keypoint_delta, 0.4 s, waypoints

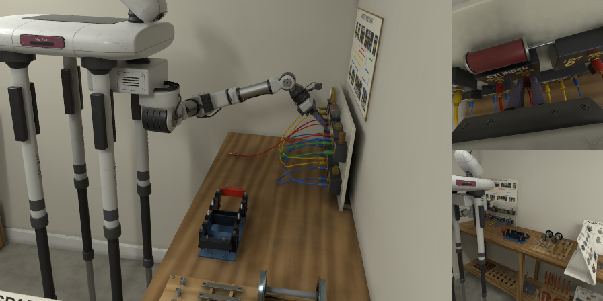R 416 519 1647, 70 70 -14, -20 1 -98, 15. Base. Camera 717, 1 37 93, 100 -4 0

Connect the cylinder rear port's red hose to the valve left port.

R497498500502500510498500489 B500500500
